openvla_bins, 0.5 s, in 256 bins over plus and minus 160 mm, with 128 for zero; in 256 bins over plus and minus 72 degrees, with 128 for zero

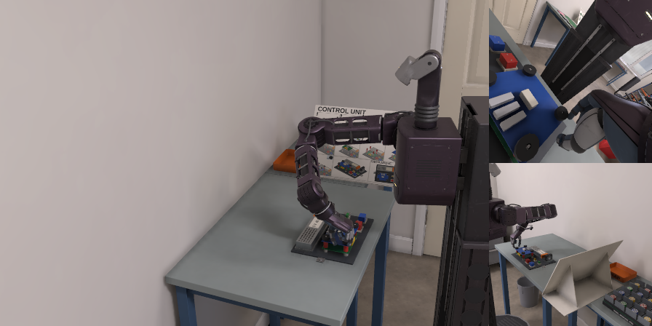R 303 247 1676, 5 91 41, 98 3 -18, 17, tips 13 19 104, 12 61 106, 6 36 63, -8 34 55, -18 33 50. Base. Camera 992, -5 -91 -41

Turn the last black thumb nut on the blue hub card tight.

149 123 138 128 128 128 53 128 128 128 128 130 128 128 128 128 128 128 128 128 128 128 128 128 128
